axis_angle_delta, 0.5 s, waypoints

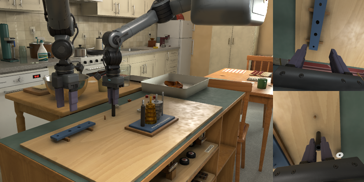R 494 12 86, 0 0 -100, 100 -1 0, 17. L 473 304 142, 0 0 -100, -100 2 0, 62. Base. Camera -235 882 425, 55 -80 -25, -82 -57 1

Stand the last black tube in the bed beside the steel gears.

right position: -2.1 -1.1 5.4; rotation: -0.15 -0.27 -0.95 0.1; gripper: 0.7
left position: 1.0 -2.7 -4.3; rotation: -0.16 -0.13 0.98 0.2
base: 0.0 0.0 0.0
